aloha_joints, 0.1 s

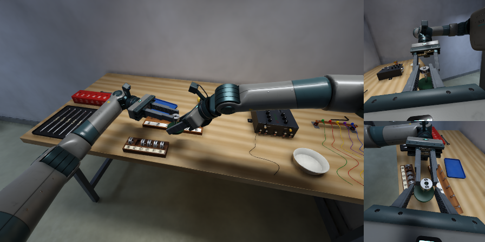R joints 97 33 -103 114 -114 39 36, 638 24 120, 38 60 -71, 84 -53 0, 69. L joints 58 21 -45 60 -42 92 -81, 643 33 167, -42 -91 0, -91 42 0, 31. Torso joints 618. Camera 142 0 554, 77 0 -64, 0 -100 0
[1.016, 0.373, -0.778, 1.045, -0.727, 1.610, -1.414, 0.24, 1.691, 0.583, -1.805, 1.985, -1.984, 0.678, 0.624, 0.54, 0.618]

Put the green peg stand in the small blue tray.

[1.006, 0.367, -0.781, 1.024, -0.735, 1.619, -1.437, 0.15, 1.692, 0.584, -1.804, 1.988, -1.986, 0.678, 0.626, 0.45, 0.618]
